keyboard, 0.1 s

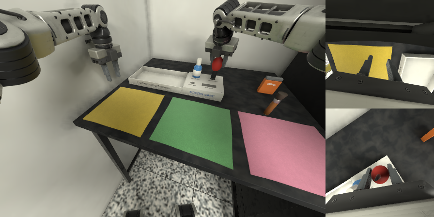R 265 203 548, 30 88 36, 77 0 -64, 43. L -223 234 478, 0 100 0, 50 0 87, 40. Base. Head -5 42. Camera 1122, 0 67 74, 100 0 0

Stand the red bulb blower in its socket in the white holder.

R> f2 x17
